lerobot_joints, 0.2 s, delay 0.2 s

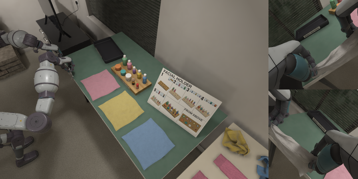R joints 107 41 -63 108 54 -81 43, 801 -92 86, 1 0 -100, 96 29 1, 0, tips 22 48 153, 32 64 154, 6 59 154. L joints 111 42 -68 113 51 -88 61, 774 98 93, 1 0 -100, -100 5 -1, 0, tips 24 -58 151, 30 -78 152, 6 -66 154. Torso joints 282. Base. Camera 664 -1179 1054, 36 48 -80, 79 -61 -1
{"right_j1.pos": 106.7, "right_j2.pos": 41.0, "right_j3.pos": -62.8, "right_j4.pos": 108.1, "right_j5.pos": 53.6, "right_j6.pos": -80.7, "right_j7.pos": 43.3, "right_grip.pos": 0, "right_thumb_x.pos": 22.4, "right_thumb_y.pos": 47.7, "right_thumb_z.pos": 153.4, "right_index_x.pos": 31.6, "right_index_y.pos": 64.4, "right_index_z.pos": 154.5, "right_middle_x.pos": 5.6, "right_middle_y.pos": 59.2, "right_middle_z.pos": 153.7, "left_j1.pos": 110.8, "left_j2.pos": 42.2, "left_j3.pos": -67.7, "left_j4.pos": 113.3, "left_j5.pos": 50.5, "left_j6.pos": -87.9, "left_j7.pos": 61.2, "left_grip.pos": 0, "left_thumb_x.pos": 24.2, "left_thumb_y.pos": -57.8, "left_thumb_z.pos": 151.5, "left_index_x.pos": 30.1, "left_index_y.pos": -78.2, "left_index_z.pos": 152.4, "left_middle_x.pos": 6.0, "left_middle_y.pos": -66.4, "left_middle_z.pos": 154.3, "t1.pos": 281.5, "forward.pos": 0.0, "left.pos": 0.0, "turn_left.pos": 0.0}

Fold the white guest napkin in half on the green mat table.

{"right_j1.pos": 105.1, "right_j2.pos": 40.2, "right_j3.pos": -63.2, "right_j4.pos": 105.8, "right_j5.pos": 52.3, "right_j6.pos": -78.8, "right_j7.pos": 42.2, "right_grip.pos": 0, "right_thumb_x.pos": 24.5, "right_thumb_y.pos": 73.0, "right_thumb_z.pos": 143.3, "right_index_x.pos": 29.2, "right_index_y.pos": 48.7, "right_index_z.pos": 147.5, "right_middle_x.pos": 6.5, "right_middle_y.pos": 52.6, "right_middle_z.pos": 150.1, "left_j1.pos": 109.2, "left_j2.pos": 41.8, "left_j3.pos": -69.4, "left_j4.pos": 111.3, "left_j5.pos": 48.7, "left_j6.pos": -85.3, "left_j7.pos": 60.8, "left_grip.pos": 0, "left_thumb_x.pos": 23.8, "left_thumb_y.pos": -75.1, "left_thumb_z.pos": 143.3, "left_index_x.pos": 29.8, "left_index_y.pos": -71.9, "left_index_z.pos": 150.1, "left_middle_x.pos": 5.9, "left_middle_y.pos": -58.9, "left_middle_z.pos": 150.2, "t1.pos": 280.7, "forward.pos": -0.1, "left.pos": 0.1, "turn_left.pos": 0.0}
